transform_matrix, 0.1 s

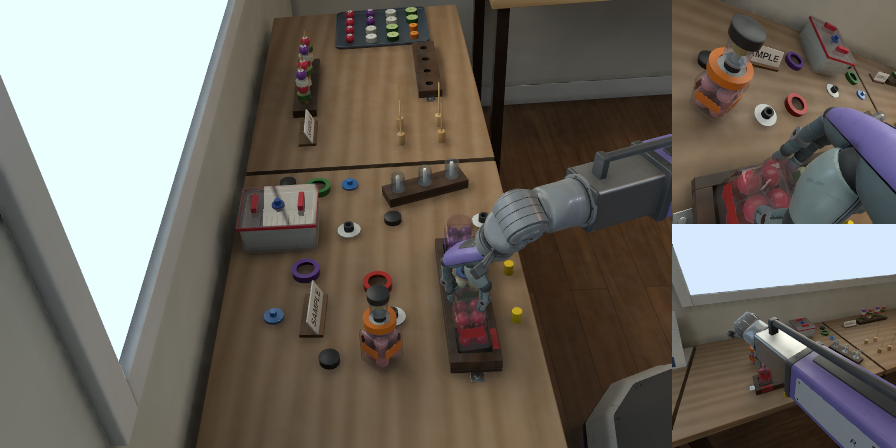R 679 -60 126, -6 13 -99, 40 -90 -14, 42, tips 16 16 122, 24 72 123, 6 73 123, -8 29 64, -17 31 56. Base. Camera 1133 753 1071, -22 -74 -64, -93 35 -9
matrix: 0.913 0.404 -0.056 0.679 0.408 -0.904 0.126 -0.060 0.000 -0.138 -0.990 0.126; gripper: 0.042; thumb: 0.016 0.016 0.122; index: 0.024 0.072 0.123; middle: 0.006 0.073 0.123; ring: -0.008 0.029 0.064; little: -0.017 0.031 0.056
base: 0.000 0.000 0.000

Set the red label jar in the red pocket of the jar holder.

matrix: 0.913 0.406 -0.041 0.677 0.408 -0.909 0.085 -0.056 -0.003 -0.094 -0.996 0.123; gripper: 0.027; thumb: 0.018 0.046 0.113; index: 0.022 0.055 0.120; middle: 0.006 0.059 0.119; ring: -0.008 0.028 0.063; little: -0.016 0.031 0.057
